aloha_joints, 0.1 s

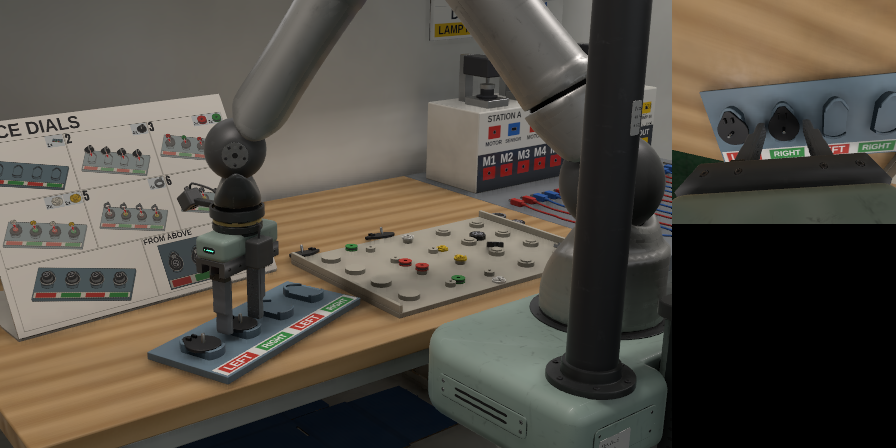R joints -24 33 21 117 -20 33 39, 377 300 34, 0 0 -100, 35 -94 0, 53. Torso joints 509. Base. Camera -608 863 507, 77 -56 -29, -59 -81 0
[-0.424, 0.575, 0.363, 2.045, -0.357, 0.578, 0.677, 0.48, 0.509, 0.000, 0.000, 0.000]

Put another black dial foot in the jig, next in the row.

[-0.391, 0.533, 0.389, 2.039, -0.331, 0.625, 0.639, 0.48, 0.509, 0.000, 0.000, 0.000]
